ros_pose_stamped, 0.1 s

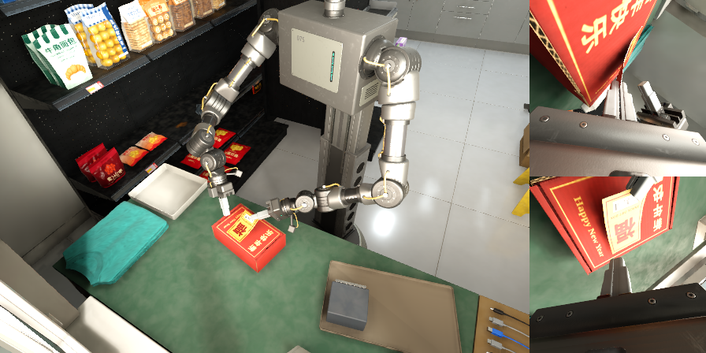R 557 -40 152, 21 45 -87, -8 89 44, 0. L 476 28 111, 72 -60 -35, 46 4 88, 0. Base. Camera 931 678 1073, -45 -57 -69, -74 67 -6
right_pose: {position: {x: 0.5568, y: -0.0404, z: 0.1523}, orientation: {x: -0.014, y: 0.967, z: 0.229, w: 0.109}}
right_gripper: {position: 0.0000}
left_pose: {position: {x: 0.4764, y: 0.0284, z: 0.1109}, orientation: {x: 0.674, y: 0.469, z: 0.154, w: 0.549}}
left_gripper: {position: 0.0003}
base: {forward: 0.0000, left: 0.0000, turn_left: 0.000}

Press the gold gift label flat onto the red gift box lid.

right_pose: {position: {x: 0.5582, y: -0.0375, z: 0.1501}, orientation: {x: -0.014, y: 0.967, z: 0.229, w: 0.110}}
right_gripper: {position: 0.0003}
left_pose: {position: {x: 0.4765, y: 0.0286, z: 0.1112}, orientation: {x: 0.675, y: 0.469, z: 0.154, w: 0.549}}
